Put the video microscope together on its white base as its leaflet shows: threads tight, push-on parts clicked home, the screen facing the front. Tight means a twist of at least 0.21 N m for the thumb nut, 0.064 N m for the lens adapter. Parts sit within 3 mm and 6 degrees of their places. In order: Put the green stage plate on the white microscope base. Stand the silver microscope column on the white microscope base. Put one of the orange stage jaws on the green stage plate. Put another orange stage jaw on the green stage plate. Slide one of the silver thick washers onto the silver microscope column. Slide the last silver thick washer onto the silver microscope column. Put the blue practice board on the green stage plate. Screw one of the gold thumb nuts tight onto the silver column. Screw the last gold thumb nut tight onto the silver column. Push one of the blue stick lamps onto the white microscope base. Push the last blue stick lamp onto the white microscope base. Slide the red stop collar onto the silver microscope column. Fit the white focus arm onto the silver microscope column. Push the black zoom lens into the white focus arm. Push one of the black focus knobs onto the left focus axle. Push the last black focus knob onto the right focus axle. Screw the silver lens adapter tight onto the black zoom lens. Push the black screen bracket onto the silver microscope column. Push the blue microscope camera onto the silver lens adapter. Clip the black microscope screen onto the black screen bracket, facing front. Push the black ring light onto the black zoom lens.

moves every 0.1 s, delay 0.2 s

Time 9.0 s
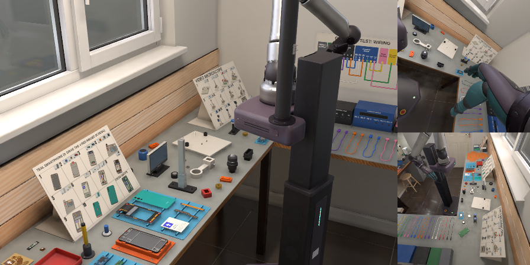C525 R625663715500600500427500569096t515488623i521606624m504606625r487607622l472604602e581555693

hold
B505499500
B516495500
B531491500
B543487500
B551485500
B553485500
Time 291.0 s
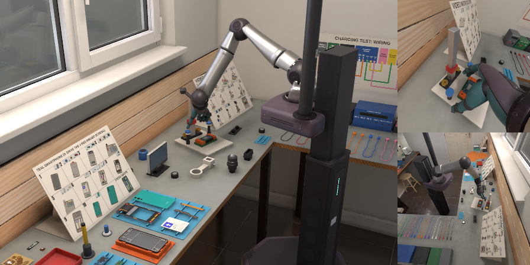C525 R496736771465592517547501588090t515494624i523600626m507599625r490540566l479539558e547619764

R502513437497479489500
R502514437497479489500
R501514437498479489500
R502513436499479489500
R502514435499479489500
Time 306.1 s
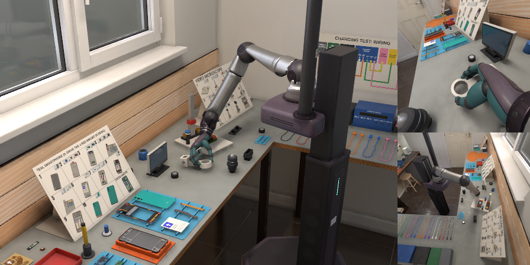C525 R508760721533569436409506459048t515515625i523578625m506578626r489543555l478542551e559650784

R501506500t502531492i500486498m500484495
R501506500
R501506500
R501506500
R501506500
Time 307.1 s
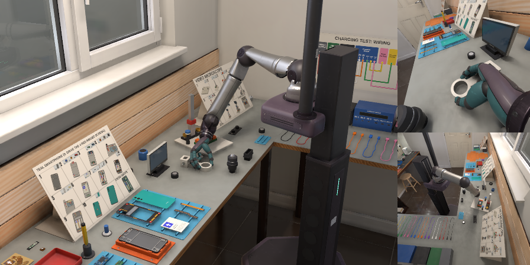C525 R508764721533570436409506459048t514515624i524578626m507578625r489543555l478542551e559654784

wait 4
R501499500500500499500t504532492
hold
hold
Rt504530493i499487498m498485497
Rt502515498i499494499m499493499
R501499500t500499500i500501500m501500500
R501498500t500498500i500502500m500502500
Rt500496500i500504500m500504500
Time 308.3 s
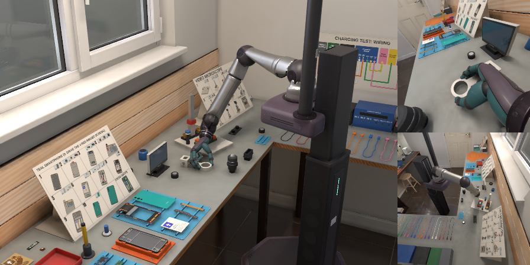C525 R508764721533570436409506459050t514514625i524578626m507579625r489543555l478542551e559654784

R501497500t501490500i500511500m500511500r500498502l500499502
Ri500508500m499510500r500499503l501498503
R500498500t501496500m499504500r501498507l501497504
R501498500l501499504
Rr500499505
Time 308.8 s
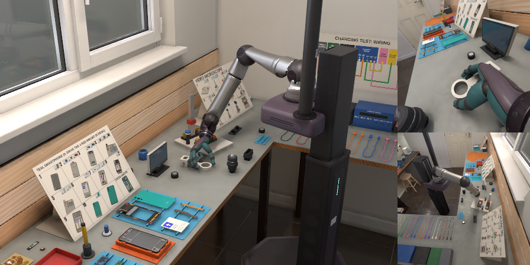C525 R508763722534569436409507459071t515504625i524588626m507590625r490541558l478540554e559653784

R501497499t500501500r500500504l500501503
R500493500r500500505l500500502
R500487501r500500505
R498478503502503499500r500501503l501500501
R497471505504507499500r500500499
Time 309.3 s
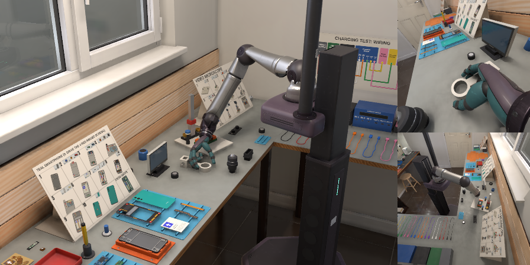C525 R508762722534569436409507459069t515505625i524588626m506589625r490540567l478539559e559651784

R495474506507512498500
R495482505509515497500
R495491504509517495500
R495495504509517494500
R495497504509517494500
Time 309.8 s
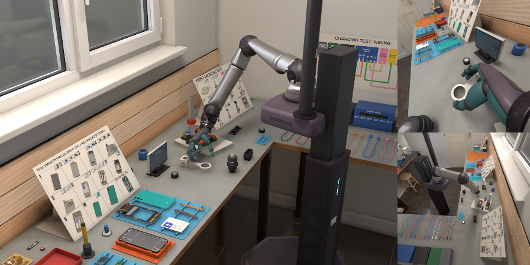C525 R505753724527574438404512473069t515505625i524588626m506589625r490540567l479540559e563639784

R495497504509517494500
R495497504509517493500
R495497503508518493500
R495497503508518493500
R495497502507518493500
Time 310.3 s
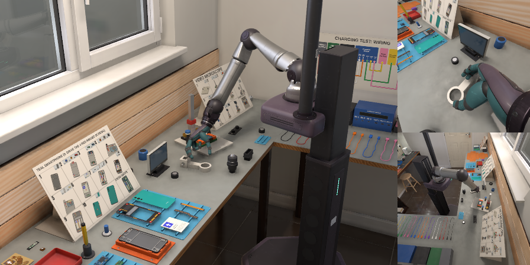C525 R502752726519579442403523500069t515505625i524588626m506589625r490540567l479540559e562632783

R495497502507518494500
R497497500507519495500
R498497499508520496500
R499497498509521497500e505510507
R500497498509521498500
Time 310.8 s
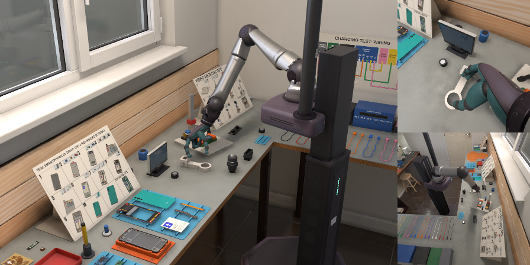C525 R500751727511584446409531529069t515505625i524588626m506589625r490540567l479540559e561629781

R500497498509521498500
R500496498508521497500
R500496496508521497500
R499496496508521497500e484506491
R499497496508521496500
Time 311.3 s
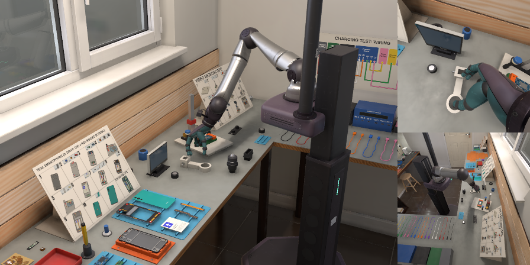C525 R499750726499590456425529559069t515505625i524588626m506589625r490540567l479540559e560633782

R498497497508521495500
R499497497507521495500
R499497497507521495500
R499497497507522495500
R499498497507522495500
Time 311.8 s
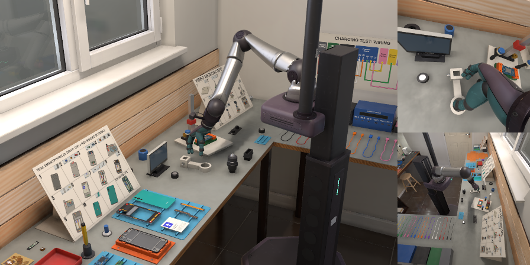C525 R497749725493594467449525582069t515505625i524588626m506589625r490540567l479540559e551635775

R499499498507522495500e479509481
R500500499507522496500
R500500499507522496500
R500500499507522496500
R500500499507522495500
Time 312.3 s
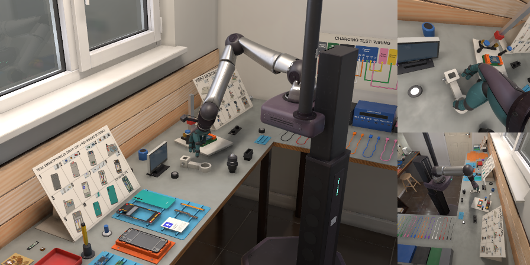C525 R497749725491597480480518596069t515505625i524588626m506589625r490540567l479540559e542638767

R500501499507522495500
R500501499507522495500
R499501499506521495500
R499501499505520495500
R500500500504514496500
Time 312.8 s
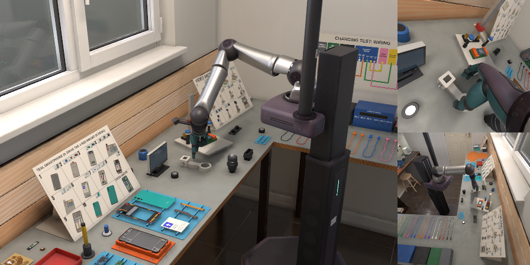C525 R496750725493599493513508599069t515505625i524588626m506589625r490540567l479540559e535642759

R501500500502508498500
hold
hold
hold
R500501500501505498500
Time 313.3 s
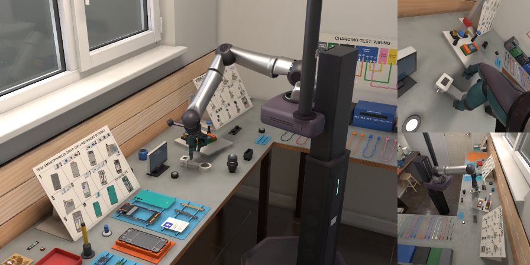C525 R496750725496600498529503596069t515505625i524588626m506589625r490540567l479540559e533645756

R500502500502509497500
R500505500502509497500
R501507500501506498500
R501506500
Re500508501
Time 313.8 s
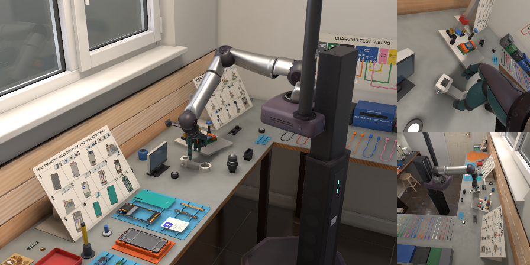C525 R495751725499600500537501593069t515505625i524588626m506589625r490540567l479540559e532647754

hold
hold
hold
R501506499t500505500i500495500m500494500
R500514499500501500500t500511500i500489500m500488500
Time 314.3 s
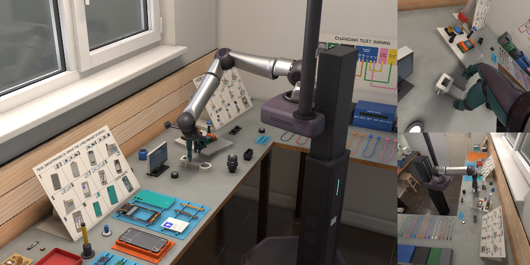C525 R495753725500600500538500592069t515505625i524588626m506589625r490540567l479540559e532649754

R500524498t500511500i500489500m500488500
R500529498t500510500i500488500m500488500
R501527499t500510500i500487500m500488500
R501520500t500510500i500487500m500488500
Rt500511500i500487500m500488500
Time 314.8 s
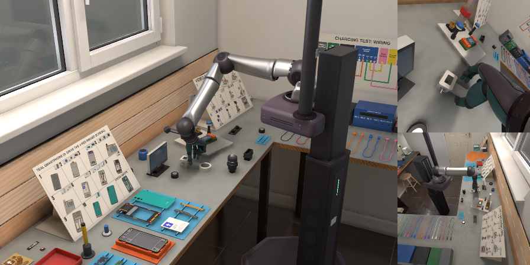C525 R495761725500600500539500592040t515518625i524573626m506573625r490540567l479540559e530656752

R501504499t500511500i500499500m500501500
R501501499t500505499i499496499m500498499
Rt501516494i498491496m499492496r500500497l500500498
Rt502525490i497483494m499485494
Rt503529489i497483494m499485493r500500497l500500497
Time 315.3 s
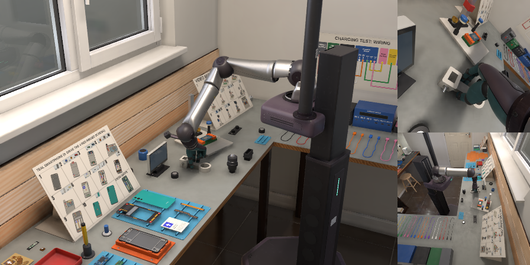C525 R495764725500600500539500592023t515527625i524565626m506565625r490540567l479540559e530657751

Rt503530488i498483494m500485493r500500497
Rm500485494r500500497l501501498
Rr500500497l501501498
Rr500500497l500500498
hold
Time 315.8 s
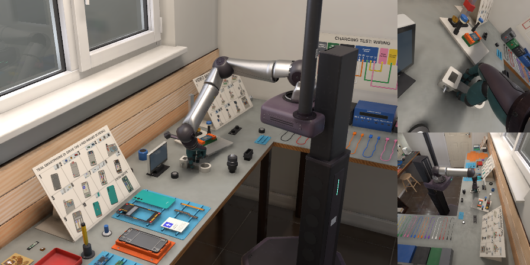C525 R495765725500600500539500592020t515528624i524563625m507563625r491540561l479540555e530658751

Rr500501497l500500498
hold
hold
R501492500r499501499l500501499
R500484502500501501500
R498469509500502501500
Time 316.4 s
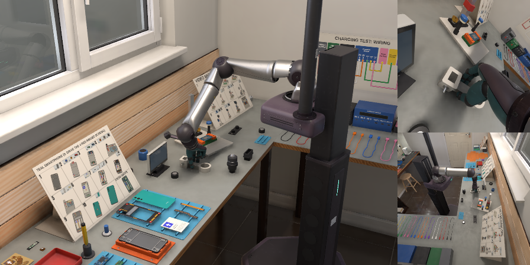C525 R495765725500600500539500592020t515528624i525563625m507563625r491541557l479540552e530657751

R496456518500504501500t504530489r500502499l500501499
R495446524500505500500
R494442527500506500500
R493440528500506500500
R493440529501506500500
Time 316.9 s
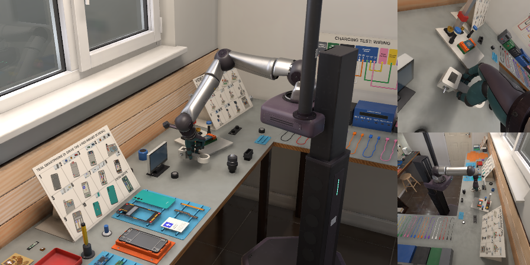C525 R493750730499600500543501590020t515528624i525562625m507563625r490543556l478542551e534645757

R493440529501506500500e518468515
R493441529501506500500
R493441529500507500500
R494442530500507500500
R496445534500507500500
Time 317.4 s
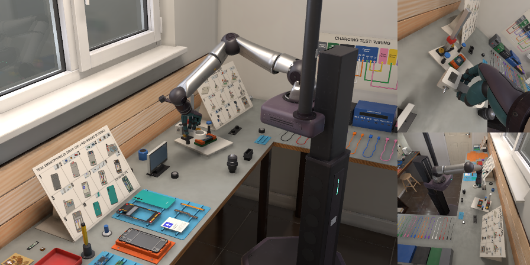C525 R490725743499600500551500586020t515528624i525562625m507563625r490543556l478542551e542630764

R500449539500507500500e520465504
R506459547500507500500e523468506
R512468553500507500500
R518480558500507500500
R521488561500507500500
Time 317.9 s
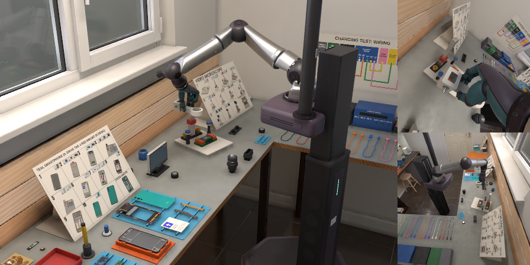C525 R489704759499600500560500580020t515528624i525562625m507563625r490543556l478542551e551617767

R522493561500507500500
R522495560500507500500
R521496553500506500500
R518499544500505500500
R512504528
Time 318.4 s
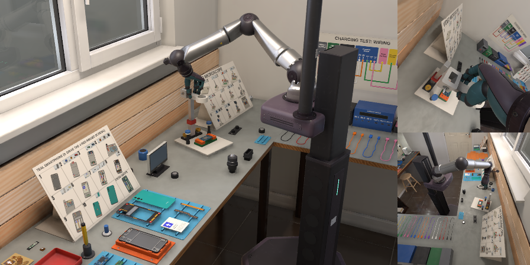C525 R497700785500600500568500573020t515528624i525562625m507563625r490543556l478542551e562615775

R506508514
R503507504
hold
Rt505530489m498485493
hold
